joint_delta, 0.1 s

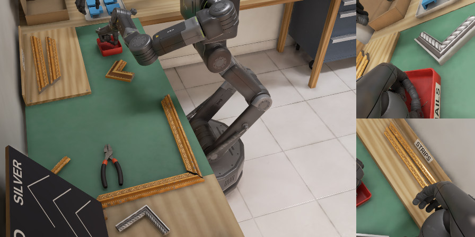R joints 101 83 -101 108 90 -51 0, 450 -384 143, 0 0 -100, 91 42 0, 60, tips 15 9 124, 20 84 126, 4 84 125, -13 85 122, -27 87 109. L joints 69 -7 -90 81 45 -59 40, 391 -238 17, 0 0 -100, -58 82 0, 0, tips 18 -39 106, 19 -50 107, 7 -44 65, -10 -42 57, -21 -42 52. Torso joints 316. Base. Camera 598 1468 1109, -22 -69 -69, -95 31 0

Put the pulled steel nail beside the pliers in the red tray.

R500500500500500500499501t500500500i500501500m500500500r500500500l500499500 L491499495492492509499501t501496498i501503498m500500500r499500500l500500500 B500500500
